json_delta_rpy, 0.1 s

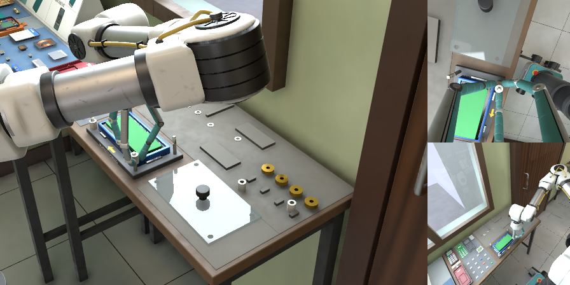R 391 -26 47, 0 0 -100, -99 16 0, 13, tips 0 -13 199, 11 7 199, -10 7 199. Base. Camera 42 -926 782, 42 69 -59, 86 -51 1

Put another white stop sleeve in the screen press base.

{"arm": {"position": {"x": 0.1, "y": -0.1, "z": -3.9}, "grip": 0.00, "middle": {"middle_x": -1.1, "middle_y": -0.8, "middle_z": 0.6}}}
